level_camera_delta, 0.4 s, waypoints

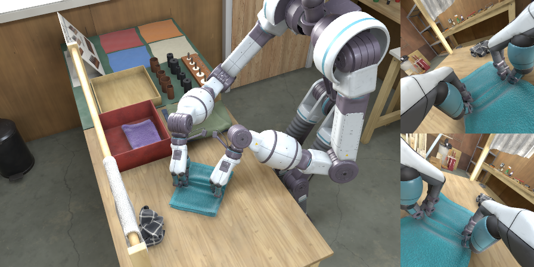R -115 1196 917, 9 99 -6, -29 -3 -96, 1, tips 21 43 154, 30 63 155, 6 64 154. L 19 1195 871, -11 99 2, 42 3 91, 0, tips 20 -43 154, 31 -62 155, 6 -64 154. Base. Camera 1221, -3 71 71, 100 4 0

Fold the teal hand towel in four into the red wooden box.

R499498501500499500499t503528489i499480492m500494497 L501497500500501500500t504471489i497517493m501507497 B500500500
